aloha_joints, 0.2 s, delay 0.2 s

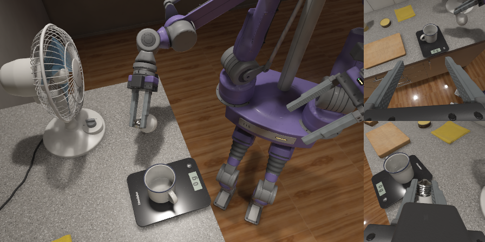R joints 42 -13 107 58 63 -62, 406 -332 153, 77 26 -58, 16 -96 -21, 25. L joints 7 -22 65 47 65 99, 363 66 337, 42 -61 -68, -85 -53 -5, 80. Torso joints 283. Camera 803 18 797, -56 -29 -78, -46 89 -1
[0.131, -0.386, 1.135, 0.829, 1.133, 1.734, 1.00, 0.728, -0.225, 1.870, 1.016, 1.094, -1.083, 0.31, 0.283]

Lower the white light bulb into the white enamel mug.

[0.131, -0.385, 1.135, 0.830, 1.133, 1.733, 1.00, 0.593, -0.135, 2.014, 1.439, 1.044, -1.486, 0.25, 0.283]
